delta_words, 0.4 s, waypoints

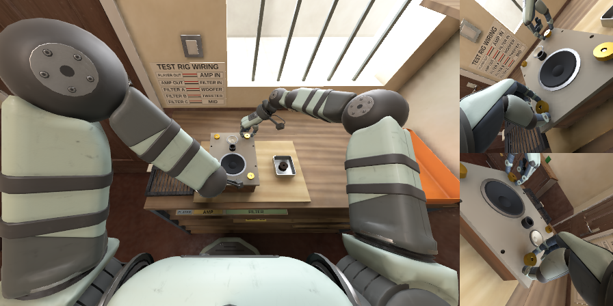R 77 509 449, 0 100 2, -100 0 -6, 15, tips 12 20 104, 12 59 105, 6 36 61, -9 34 55. L -57 511 254, -1 100 0, 11 0 -99, 15, tips 12 -20 104, 13 -59 106, 5 -36 61, -8 -34 54. Base. Head 0 55. Camera 635, 0 82 57, 100 0 0

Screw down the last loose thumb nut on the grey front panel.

R down 1 ccw 27 open 1t500500500i500499500m500500501r500500500 L down 1 ccw 28t500500500i500500499m500500501r500500501 B500500500
